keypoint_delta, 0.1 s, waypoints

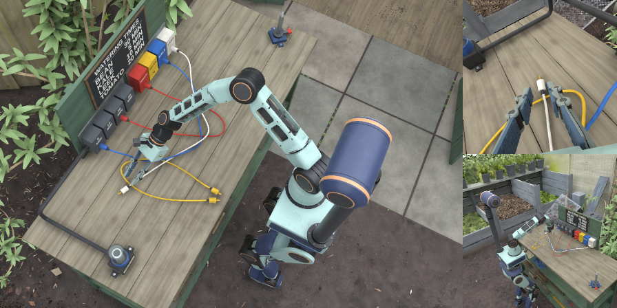R -276 1703 696, -52 71 -48, -68 0 74, 31. Base. Camera 1777, 5 90 42, 100 -6 0

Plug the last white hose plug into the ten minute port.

R499504499500500500500500501
